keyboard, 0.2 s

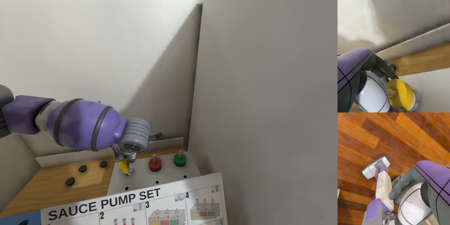R 187 861 -250, -28 51 82, -23 79 -57, 30, tips 15 25 124, 21 69 125, 4 69 126, -12 70 122. L -165 380 309, -10 99 -9, 67 0 -74, 49, tips 15 -14 124, 24 -78 125, 6 -78 126, -10 -43 56. Base. Camera 1332, 0 45 89, 100 0 0

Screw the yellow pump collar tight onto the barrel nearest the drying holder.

L> f4 x15
